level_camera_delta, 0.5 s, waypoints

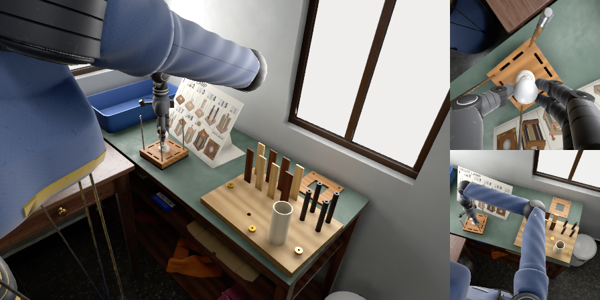R -226 729 1181, -2 100 0, -12 0 99, 35, tips 0 -30 177, 15 27 178, -15 28 178. Camera 1611, 3 56 83, 100 -5 0

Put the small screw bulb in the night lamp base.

R501500501499578500485t500511497i500492498m500492498
